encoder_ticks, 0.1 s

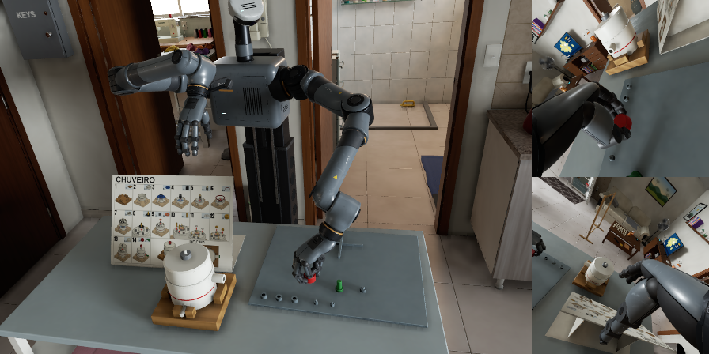R joints 93 48 -59 103 -111 94 -108, 504 25 1231, 0 0 -100, 100 0 0, 96, tips 17 -13 122, 29 106 123, 6 107 125, -18 107 121. L joints 57 69 -74 70 123 -41 -53, 637 382 912, 0 0 -100, -69 72 0, 24, tips 15 -26 123, 25 -66 124, 6 -66 125, -13 -41 57. Torso joints 744. Camera 1485 628 1717, -81 -33 -48, -34 94 -8
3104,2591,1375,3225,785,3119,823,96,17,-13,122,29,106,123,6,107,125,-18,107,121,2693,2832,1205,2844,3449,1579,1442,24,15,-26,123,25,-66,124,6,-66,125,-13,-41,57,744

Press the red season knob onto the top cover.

3105,2591,1376,3224,785,3119,821,96,17,-13,122,29,106,124,6,107,125,-18,107,121,2760,2832,1156,2898,3413,1597,1539,9,23,-71,100,23,-41,114,6,-42,113,-13,-41,57,743
